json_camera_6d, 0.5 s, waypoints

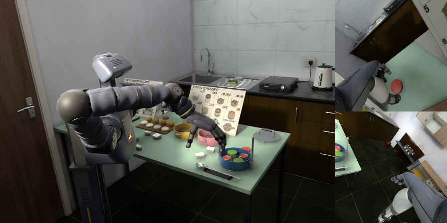R 132 117 965, 7 94 33, 99 -3 -11, 96, tips 15 -12 123, 21 106 124, 4 106 125, -13 107 122, -28 104 102. L -9 -4 2103, 6 94 34, -60 30 -74, 42, tips 15 -7 124, 15 -86 125, 6 -43 74, -10 -40 66, -21 -39 59. Base. Camera 764, -7 -94 -33
{"right": {"position": [0.132, 0.117, 0.965], "rotation": [0.092, -0.339, 0.936, 0.993, -0.032, -0.109], "gripper": 0.096, "thumb": [0.015, -0.012, 0.123], "index": [0.021, 0.106, 0.124], "middle": [0.004, 0.106, 0.125], "ring": [-0.013, 0.107, 0.122], "little": [-0.028, 0.104, 0.102]}, "left": {"position": [-0.009, -0.004, 2.103], "rotation": [0.797, 0.159, -0.582, -0.601, 0.301, -0.740], "gripper": 0.042, "thumb": [0.015, -0.007, 0.124], "index": [0.015, -0.086, 0.125], "middle": [0.006, -0.043, 0.074], "ring": [-0.010, -0.040, 0.066], "little": [-0.021, -0.039, 0.059]}, "base": [0.000, 0.000, 0.000]}

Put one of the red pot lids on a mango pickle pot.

{"right": {"position": [0.133, 0.117, 0.965], "rotation": [0.092, -0.338, 0.937, 0.993, -0.032, -0.109], "gripper": 0.096, "thumb": [0.015, -0.012, 0.123], "index": [0.021, 0.106, 0.124], "middle": [0.004, 0.106, 0.125], "ring": [-0.013, 0.107, 0.122], "little": [-0.028, 0.104, 0.102]}, "left": {"position": [-0.017, 0.015, 2.130], "rotation": [0.802, 0.158, -0.576, -0.595, 0.304, -0.744], "gripper": 0.042, "thumb": [0.015, -0.008, 0.124], "index": [0.015, -0.086, 0.125], "middle": [0.006, -0.043, 0.074], "ring": [-0.010, -0.041, 0.065], "little": [-0.021, -0.039, 0.059]}, "base": [0.000, 0.000, 0.000]}
